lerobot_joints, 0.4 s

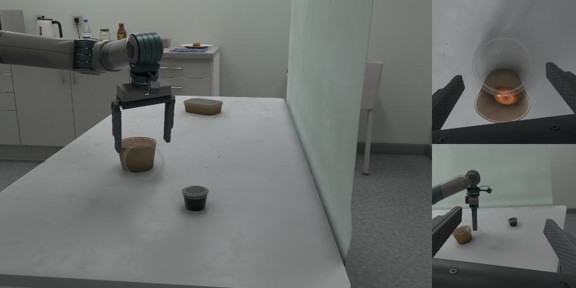R joints 34 13 -5 137 -113 78 18, 546 -31 331, 46 89 -7, 82 -45 -36, 128. L joints 75 56 -66 76 -104 114 -1, 599 543 106, -23 13 -96, -30 -95 -5, 128. Torso joints 598. Camera 1455 -160 435, -62 73 -29, 76 65 1
{"right_j1.pos": 34.0, "right_j2.pos": 13.0, "right_j3.pos": -5.2, "right_j4.pos": 136.6, "right_j5.pos": -113.0, "right_j6.pos": 77.6, "right_j7.pos": 17.6, "right_grip.pos": 100, "left_j1.pos": 75.2, "left_j2.pos": 56.2, "left_j3.pos": -65.8, "left_j4.pos": 76.3, "left_j5.pos": -104.2, "left_j6.pos": 114.3, "left_j7.pos": -0.7, "left_grip.pos": 100, "t1.pos": 598.4}

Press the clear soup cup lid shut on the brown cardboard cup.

{"right_j1.pos": 34.0, "right_j2.pos": 13.0, "right_j3.pos": -5.3, "right_j4.pos": 136.6, "right_j5.pos": -113.0, "right_j6.pos": 77.6, "right_j7.pos": 17.6, "right_grip.pos": 100, "left_j1.pos": 80.7, "left_j2.pos": 52.0, "left_j3.pos": -76.1, "left_j4.pos": 69.0, "left_j5.pos": -101.8, "left_j6.pos": 114.1, "left_j7.pos": -11.0, "left_grip.pos": 100, "t1.pos": 598.4}
